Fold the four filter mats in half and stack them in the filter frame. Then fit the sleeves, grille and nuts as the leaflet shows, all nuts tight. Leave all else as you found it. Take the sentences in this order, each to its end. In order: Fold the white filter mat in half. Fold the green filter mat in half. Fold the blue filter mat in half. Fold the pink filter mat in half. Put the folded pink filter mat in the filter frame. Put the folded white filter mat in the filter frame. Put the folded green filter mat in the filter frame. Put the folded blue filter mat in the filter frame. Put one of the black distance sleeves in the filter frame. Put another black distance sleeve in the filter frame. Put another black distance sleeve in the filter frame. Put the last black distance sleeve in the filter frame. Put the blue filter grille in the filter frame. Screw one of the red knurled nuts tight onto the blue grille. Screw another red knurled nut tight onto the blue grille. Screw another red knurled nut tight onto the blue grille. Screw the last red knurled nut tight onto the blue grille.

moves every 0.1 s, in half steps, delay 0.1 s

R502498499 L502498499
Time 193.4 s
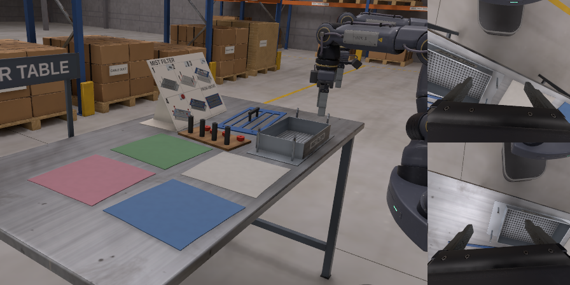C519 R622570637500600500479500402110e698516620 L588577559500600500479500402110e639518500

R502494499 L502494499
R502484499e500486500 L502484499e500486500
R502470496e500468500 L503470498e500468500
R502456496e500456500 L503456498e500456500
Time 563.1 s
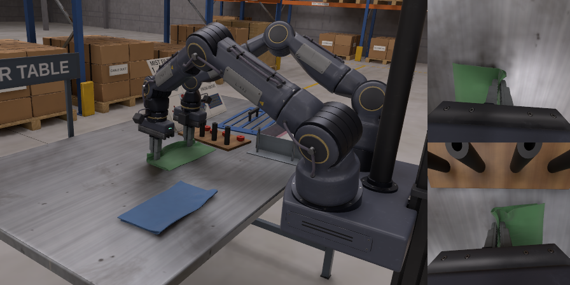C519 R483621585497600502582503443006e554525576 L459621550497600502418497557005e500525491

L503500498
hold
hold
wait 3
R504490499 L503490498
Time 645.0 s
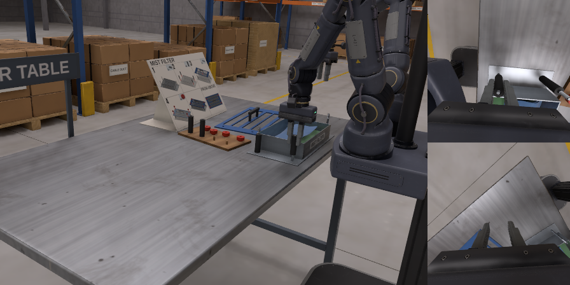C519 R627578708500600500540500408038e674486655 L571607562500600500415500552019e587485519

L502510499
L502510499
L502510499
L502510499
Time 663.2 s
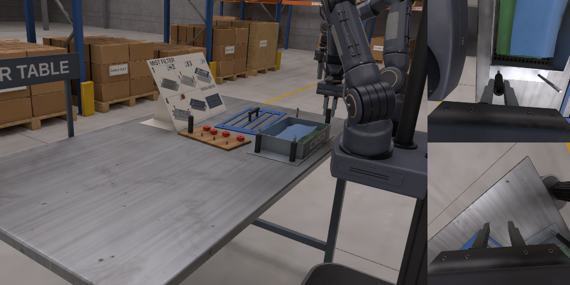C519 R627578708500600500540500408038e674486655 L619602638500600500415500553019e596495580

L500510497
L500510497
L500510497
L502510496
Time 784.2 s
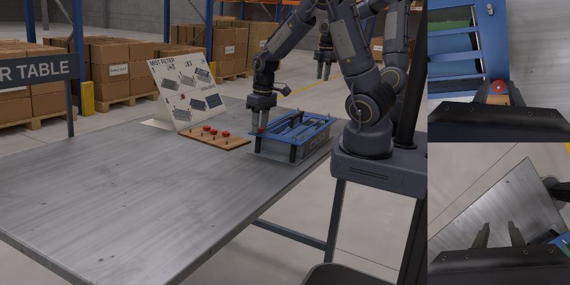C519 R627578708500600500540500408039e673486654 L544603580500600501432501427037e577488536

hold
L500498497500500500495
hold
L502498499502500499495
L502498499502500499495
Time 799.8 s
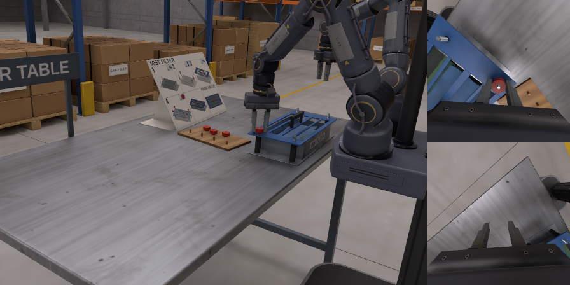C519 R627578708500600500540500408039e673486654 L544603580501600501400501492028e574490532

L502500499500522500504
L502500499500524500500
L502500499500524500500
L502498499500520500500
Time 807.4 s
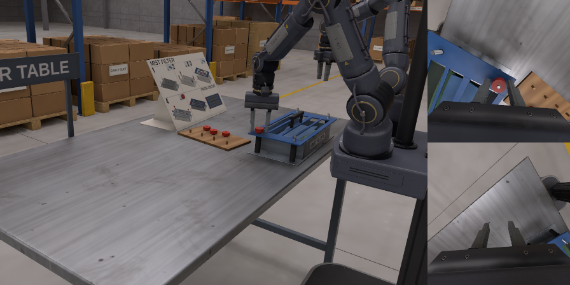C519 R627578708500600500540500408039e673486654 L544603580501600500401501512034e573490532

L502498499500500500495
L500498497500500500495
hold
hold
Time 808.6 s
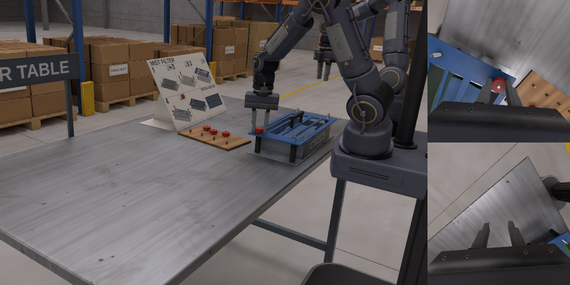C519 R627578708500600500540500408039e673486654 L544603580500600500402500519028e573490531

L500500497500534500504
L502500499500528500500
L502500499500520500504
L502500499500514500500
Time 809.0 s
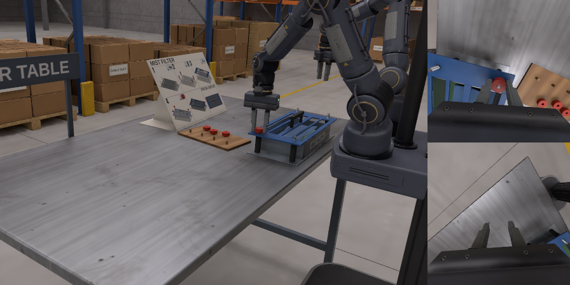C519 R627578708500600500540500408039e673486654 L544603580500600500408500538029e572491530

L500500497500512500500
L500500497500510500500
hold
hold
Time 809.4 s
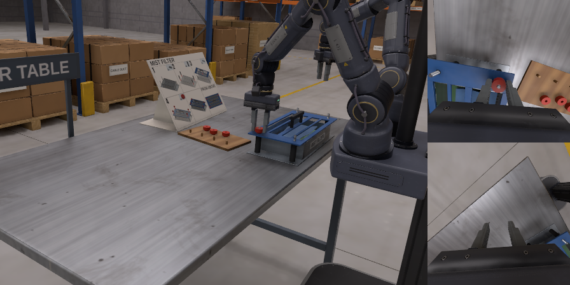C519 R627578708500600500540500408039e673486654 L544603580500600500411500545029e572491530

L502498499500500500513
hold
hold
hold
hold
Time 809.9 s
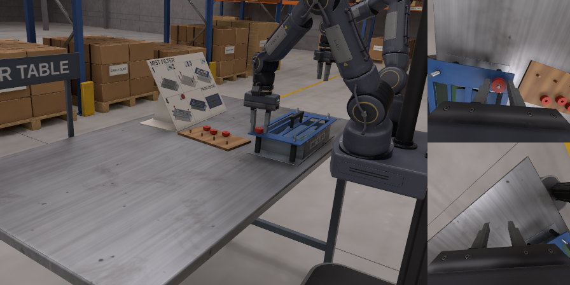C519 R627578708500600500540500408039e673486654 L544603580500600500411500545042e572491530

hold
hold
L502480499
L502462499
L502458499
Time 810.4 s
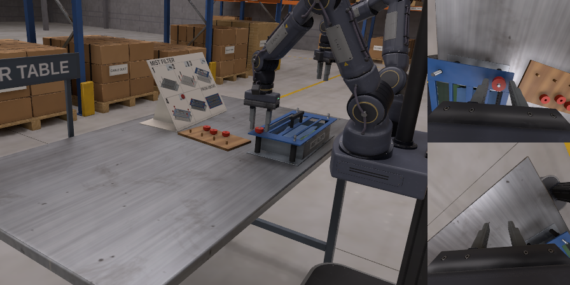C519 R627578708500600500540500408039e673486654 L544601580500600500411500545042e573490530

L500468500
L490482510500502500500
L479494525500506500500
L463500544500508500500
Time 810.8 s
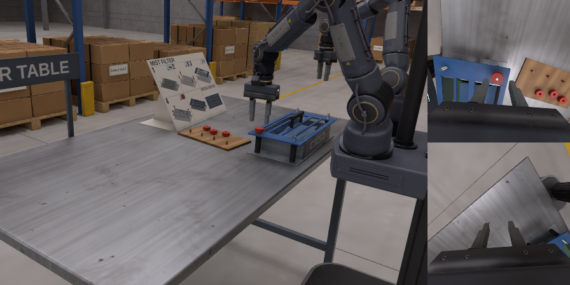C519 R627578708500600500540500408039e673486654 L542595581500600500411500546042e576489528

L453502560501510502497
L450502565501510502500
L450504562500510500500
L453510563500510500500
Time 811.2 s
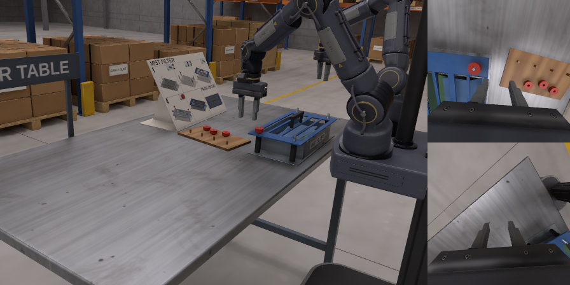C519 R627578708500600500540500408039e673486654 L533596594500600500415500552042e568494536

L456518560501510502500
L459526558501510502500
L459534555501510502500
L466538547501508502500
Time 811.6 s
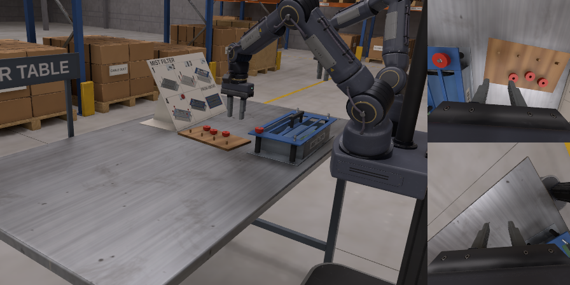C519 R627578708500600500540500408039e673486654 L523600606500600500419500558039e559502546

L473538537501506502500
L481536525
L490536516
L493534508
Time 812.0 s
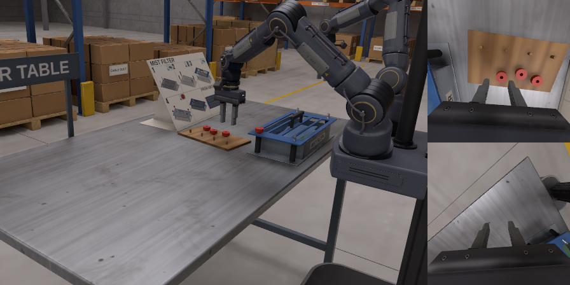C519 R627578708500600500540500408039e673486654 L518608614500600500421500561039e554510555

L497534502
L500520500
L502506499500502500500
hold
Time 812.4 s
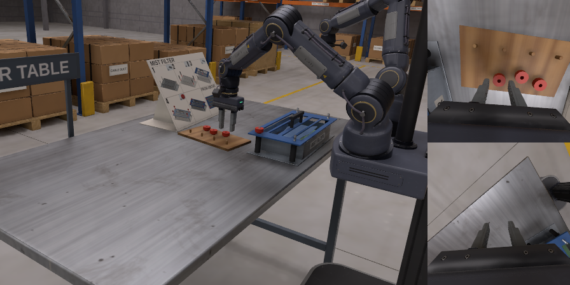C519 R627578708500600500540500408039e673486654 L517614615500600500421500561039e551514557

hold
L499506498
L499512498502498499500
L500518497
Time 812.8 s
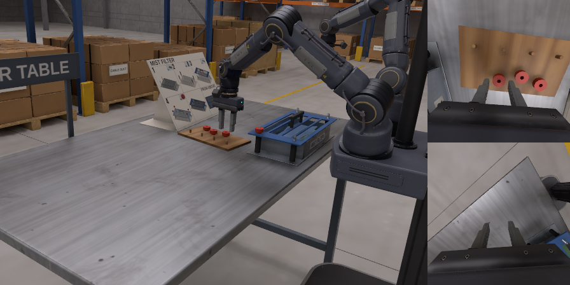C519 R627578708500600500540500408039e673486654 L517615615500600500421500562039e551514558

L500518497
L500518497
L499514498
L500508497
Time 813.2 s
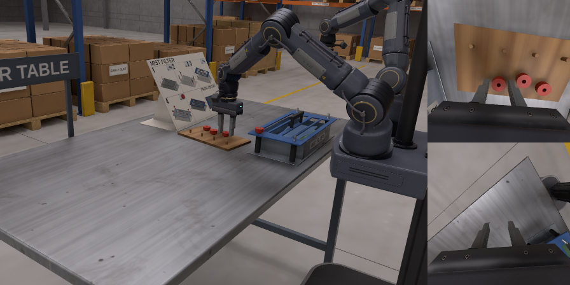C519 R627578708500600500540500408039e673486654 L517619615501600501421500561039e550516558

hold
hold
hold
L502498499500500500461
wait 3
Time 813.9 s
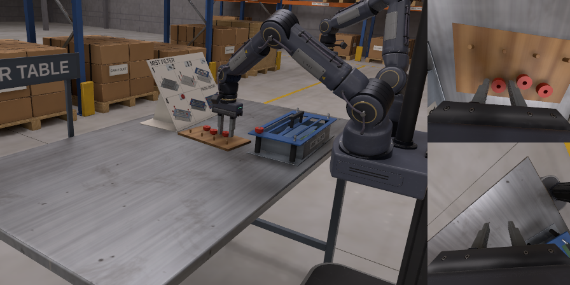C519 R627578708500600500540500408039e673486654 L517619615501600500421500561039e550517558

hold
hold
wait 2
L502480499
L503460498
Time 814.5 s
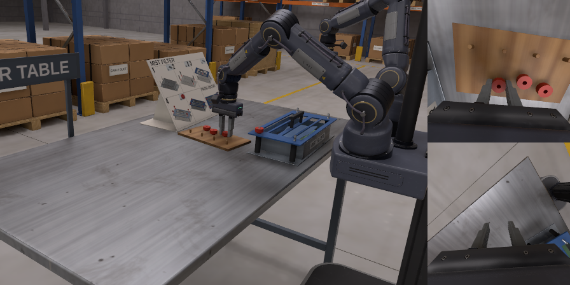C519 R627578708500600500540500408039e673486654 L517619615501600500421500561028e550517558

L503448498
L505446496
L508448497
L514450499
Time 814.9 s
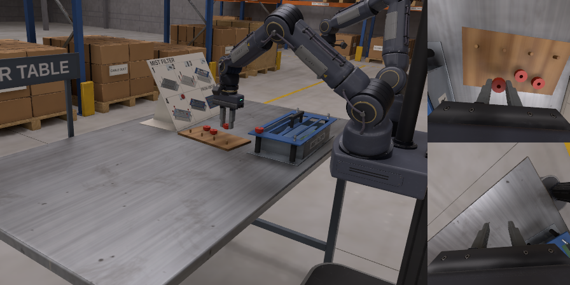C519 R627578708500600500540500408039e673486654 L517610614500600501421500561028e552512556

L531448504500498500500
L547448508
L565450515498498501500
L578454518498496501500
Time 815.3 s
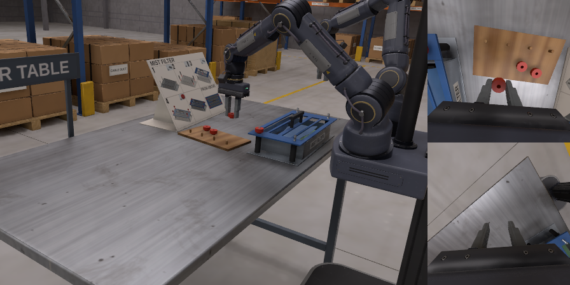C519 R627578708500600500540500408039e673486654 L523600615500600501420500560028e557506554

L586464521
L587476520500496500500
L587486520500496500500
L585490520
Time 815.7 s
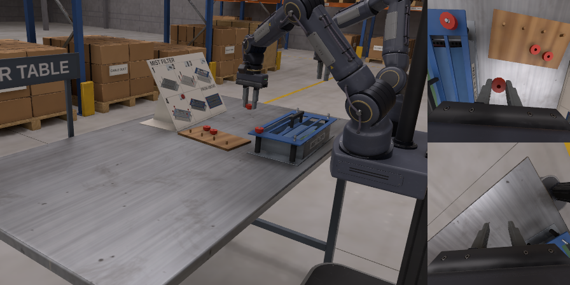C519 R627578708500600500540500408039e673486654 L540592620499600500419500558028e565499554

L589494522502498499500
L591494522502496499500
L591496522
L594496522500498500500
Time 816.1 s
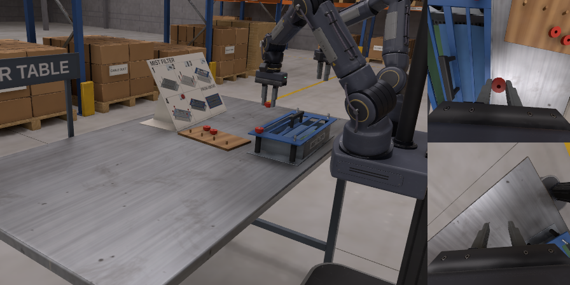C519 R627578708500600500540500408039e673486654 L558591625499600500417499556028e571495557

L594498522500498500500
L591496522500496500500
L589498522
L587498520
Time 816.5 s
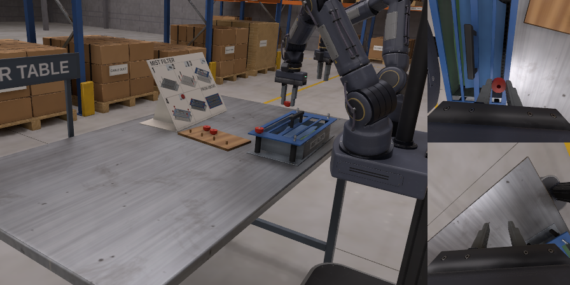C519 R627578708500600500540500408039e673486654 L577590630499600500416499554028e578493562

L585500520
L583500518500498497500
L575502517
L571504515500498500500
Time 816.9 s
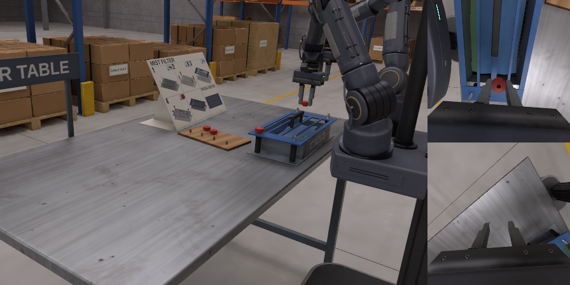C519 R627578708500600500540500408039e673486654 L595591635499600500416500554028e584492568

L568506515
L564506513
L558506513
L554504511
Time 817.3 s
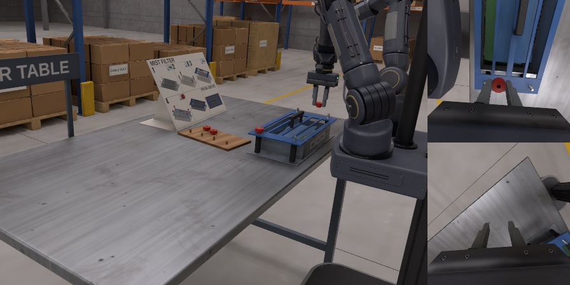C519 R627578708500600500540500408039e673486654 L609592638499600500415500553028e591493574

L549504510502498499500
L542504508
L524502504
L510500500
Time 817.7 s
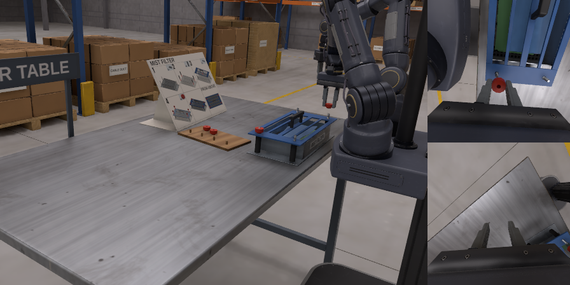C519 R627578708500600500540500408039e673486654 L619593641500600500415500552028e596494578

hold
hold
hold
L497504492
L493510488
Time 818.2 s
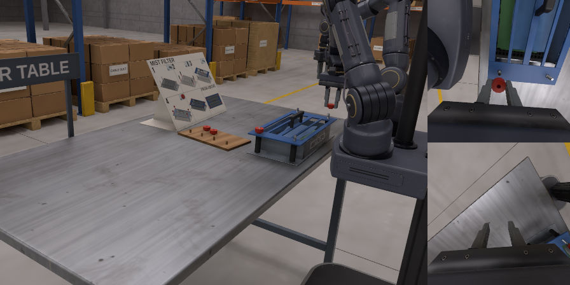C519 R627578708500600500540500408039e673486654 L621593641500600500415500552028e596494579

L490512485500502500500
L492512483
hold
L498502494
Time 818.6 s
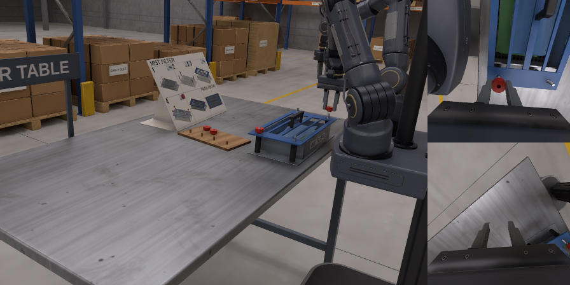C519 R627578708500600500540500408039e673486654 L619596639500600500415500553028e595494578

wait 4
L503502498
L503504498
L500504497
L500502497
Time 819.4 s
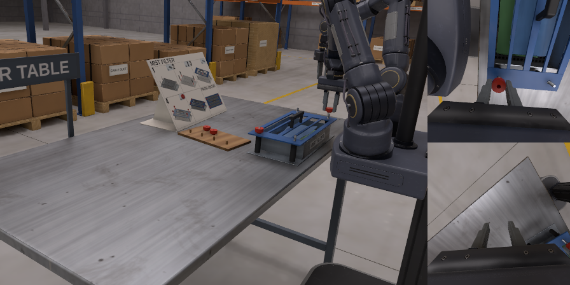C519 R627578708500600500540500408039e673486654 L619597638500600500415500553028e595494578

L500504497
hold
L500504497
hold
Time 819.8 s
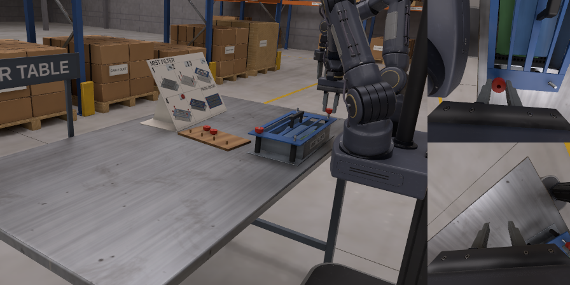C519 R627578708500600500540500408039e673486654 L619598638500600500415500553028e595494579

L500504497
L500504497
L500498497
hold
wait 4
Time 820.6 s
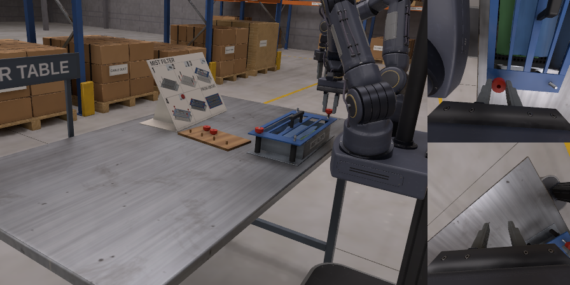C519 R627578708500600500540500408039e673486654 L619598638500600500415500553028e595494579

hold
L502500499
L502502499
L502504499
L500504497
L500504497
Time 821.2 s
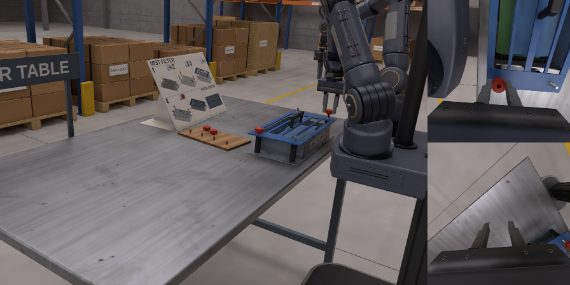C519 R627578708500600500540500408039e673486654 L619599639500600500415500553028e595494579

L500504497
hold
L500502497
L500502497
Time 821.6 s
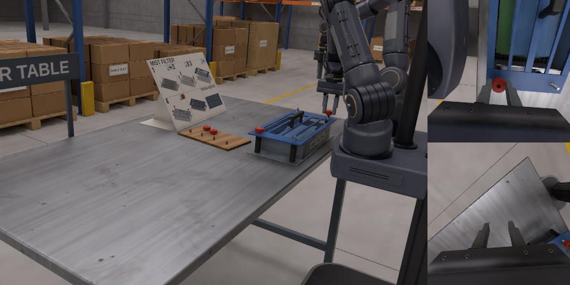C519 R627578708500600500540500408039e673486654 L619600639500600500415500553028e595495580

L502504496
L500504497
L500504497
hold
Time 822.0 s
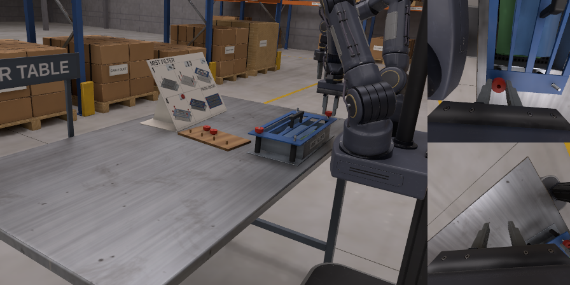C519 R627578708500600500540500408039e673486654 L619601639500600500415500553028e595495580

L500502497
L500502497
L500504497
L500504497
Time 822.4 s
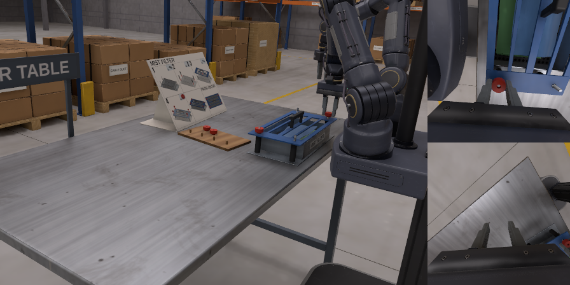C519 R627578708500600500540500408039e673486654 L619601639500600500415500553028e595495581

hold
hold
L500500497500500500504
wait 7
L502500499500506500500
L502500499500518500500
L502500499500528500500
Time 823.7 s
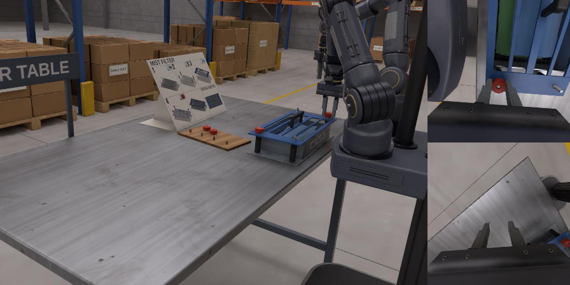C519 R627578708500600500540500408039e673486654 L619602638500600500416500554027e595496581

L500500497500532500500
L502500496500534500500
L502500496500534500500
L502500496500534500500
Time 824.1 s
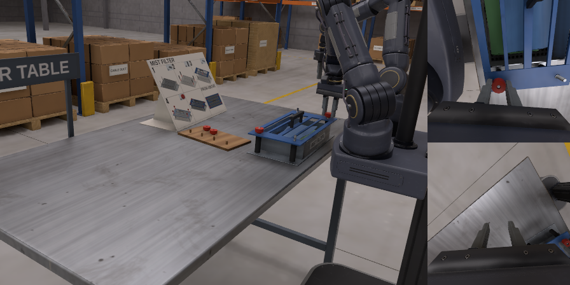C519 R627578708500600500540500408039e673486654 L619602638500600500429500571027e593497581

L500500497500532500500
L500502497500532500500
L500502497500532500500
L500500497500532500500
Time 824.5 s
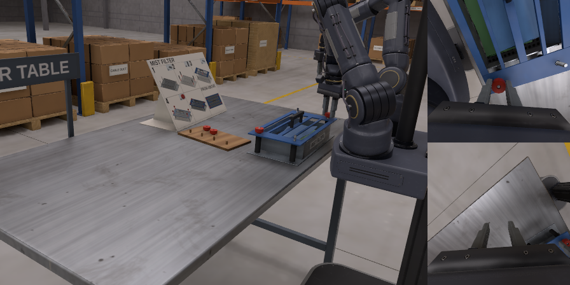C519 R627578708500600500540500408039e673486654 L619602639500600500448500585027e590498581

L500500497500532500500
L500500497500532500500
L500500497500532500500
L500500497500532500500
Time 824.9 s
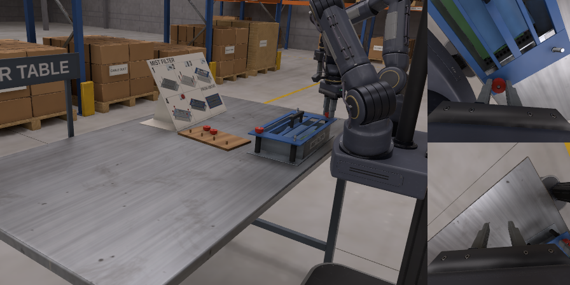C519 R627578708500600500540500408039e673486654 L619602639500600500469500595027e588499582

L502500496500532500500
L500500497500532500500
L502500499500532500500
L502500499500524500500
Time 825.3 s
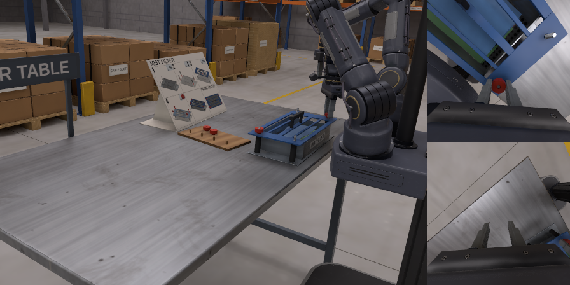C519 R627578708500600500540500408039e673486654 L619602639500600499492500600027e585500582

L500500497500512500500
hold
hold
L500500497500518500500
